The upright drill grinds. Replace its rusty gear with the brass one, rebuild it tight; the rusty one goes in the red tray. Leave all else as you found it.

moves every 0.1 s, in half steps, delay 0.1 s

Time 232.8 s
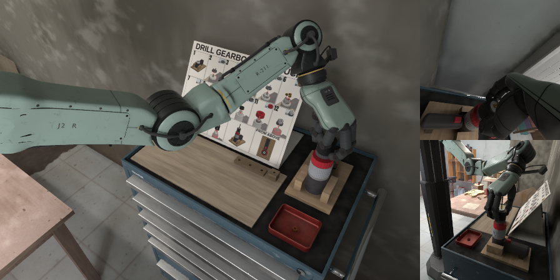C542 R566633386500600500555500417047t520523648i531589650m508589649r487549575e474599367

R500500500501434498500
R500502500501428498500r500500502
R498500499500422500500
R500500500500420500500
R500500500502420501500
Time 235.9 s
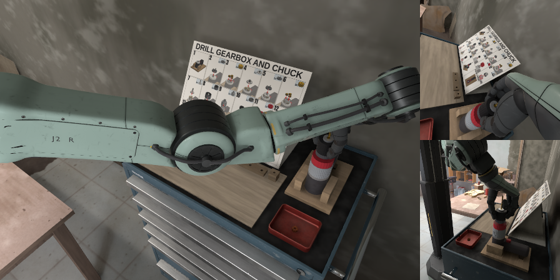C542 R566633386500600500489500599034t520530648i531582650m508582649r487549574e490589340

R499498502500548500500t502524493i498487497m499489497r500501497
R499500502500552500500t502520495i498489498m500491498r500501497
R500500500500560500500t502518496i499490498m500492498r500501497
R500500500500568500500t502517496i499491498m500493498
R499500502500574500500t501515497m500494498r500501498
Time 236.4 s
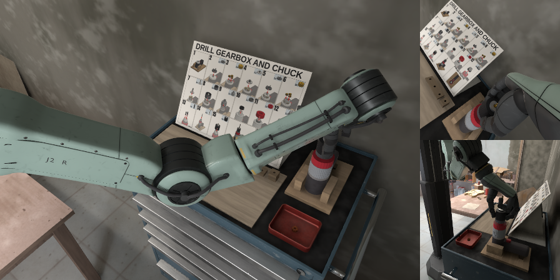C542 R566633386500600500540500592034t520529649i531582650m508582650r487550569e478607340

R499500502500576500500t501514497i498492498r500501499
R500500500498576499500t501513497i499493498m500495498
R499500502498578499500t502513497
R499500502498578499500t502514497i499492498m500494498
R500500500497578501500t502517496i498491498m500492498
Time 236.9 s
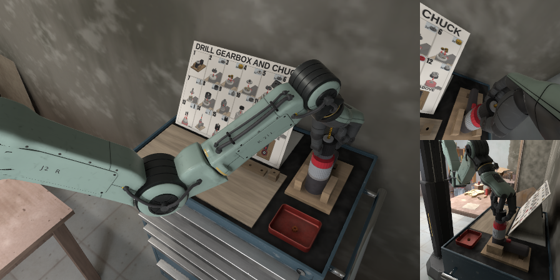C542 R566633386500600501591500541035t519529649i531582650m508583649r487551568e467617346

R500500500497578501500t503519495i498490497m500491497
R500500500497578501500
R500500500497580501500m499492497
R499500502497580501500t502521495i499489498m499491497
R499498502497580501500t502523494i498488497
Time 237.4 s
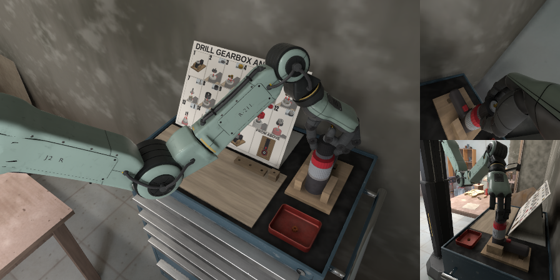C542 R566634386500600501594500467034t520529648i531582650m508582649r487551568e467613358

R500498500497576501500
R500498500497572501500t502522494i498488497
R498498499499566502500
R500498500499556502500
R500498500499548502500
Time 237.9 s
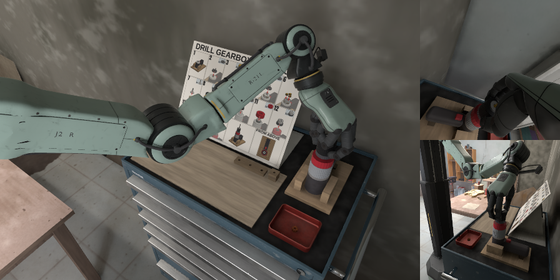C542 R566634386500600501552500415034t520529648i531582650m508582649r487551568e475597368

R500498500500544500500
R500498500500540500500t501511498i499494499m500495499
R500498500499534502500t501500500i500499500m500499500
R498498499500526500500t500499500i500501500m500501500
R498498499500514500500
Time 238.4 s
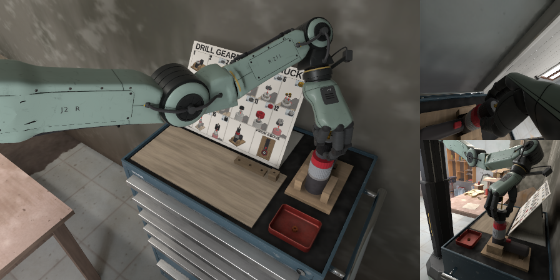C542 R566633386500600500517500401036t520527649i531583650m508583650r487551568e483578372

Rt500500499i500501500m500501500
Ri500501500m500501500
Rt500496500i500505500m500505500r500500501
R500500500i500506500r500498505
Ri500504500r500499506
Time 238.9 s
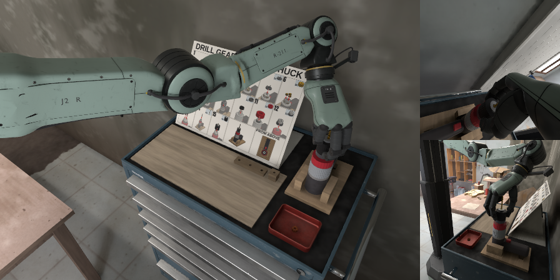C542 R566633386500600500513500401043t520525648i531587650m508586650r487551568e483576373

R500500500500494500500t500499500m500502500r500499506
R500500500500482500500r500499506
R499502502500472500500r500499506
R500500500500464500500r500499504
R498500499500458500500
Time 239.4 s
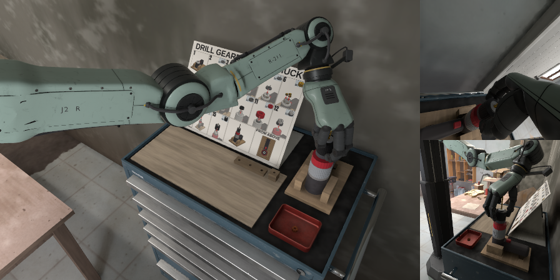C542 R566633386500600500529500404047t520523648i531590650m508589650r487549578e479589370

R498500499500456500500
R500500500500450500500
R500502500500440500500
R498502499501434498500
R498500499501430498500
